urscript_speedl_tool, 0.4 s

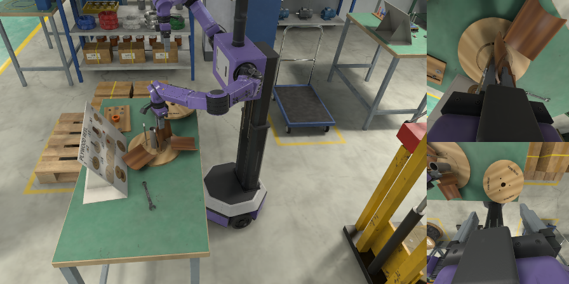R -227 685 1550, 0 100 0, -30 0 95, 94. L -236 973 1238, -1 100 2, 57 2 -82, 15. Base. Camera 1981, 2 66 75, 100 -3 0

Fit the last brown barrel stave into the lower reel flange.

speedl(in_tool([0.000, 0.000, 0.000, 0.00, 0.00, 0.00]), a=5) # right
rq_move(0) # right
speedl(in_tool([0.017, 0.010, -0.051, 0.01, 0.00, 0.01]), a=5) # left
rq_move(233) # left
set_base([0.000, 0.000, 0.002])
